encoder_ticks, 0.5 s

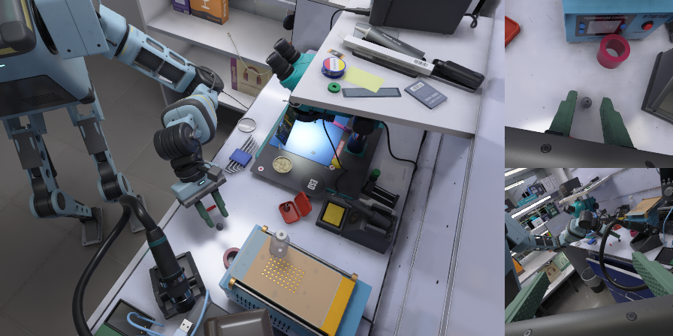R joints 77 29 -20 104 -66 80 -29, 489 -90 290, -13 97 -19, 97 9 -20, 110. L joints 43 49 -6 118 29 -88 -136, 530 436 47, 55 22 -81, 38 -93 0, 32. Torso joints 336. Camera 888 399 766, -54 19 -82, 31 95 1
2929,2375,1825,3230,1298,2953,1715,110,2539,2601,1977,3391,2377,1041,501,32,336

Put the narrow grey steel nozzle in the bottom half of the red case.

2929,2375,1825,3230,1298,2953,1715,110,2525,2590,1958,3352,2355,1093,497,13,336
